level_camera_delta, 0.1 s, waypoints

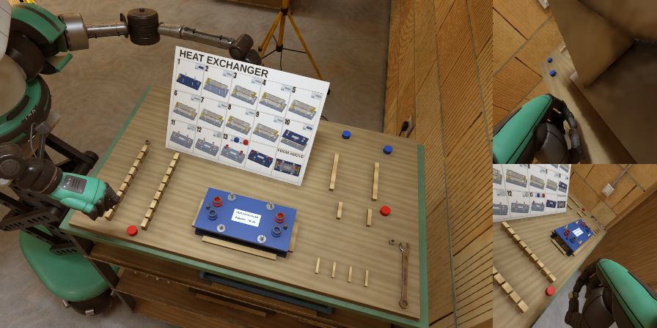R -303 740 409, 0 100 0, 100 0 0, 2, tips 17 34 106, 18 57 108, 7 45 63, -10 43 56, -22 42 51. L 98 859 850, 1 100 1, -90 0 43, 2, tips 17 -34 106, 19 -57 108, 7 -44 64, -10 -41 58, -21 -40 52. Base. Camera 907, 3 81 59, 100 -4 0

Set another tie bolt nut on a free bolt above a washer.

R500500500500499500498t500505497i501493496m500500500r500500500l500500500 L455462550500511500498t500496497i501507496m500499499r500500499l500499499 B500500500
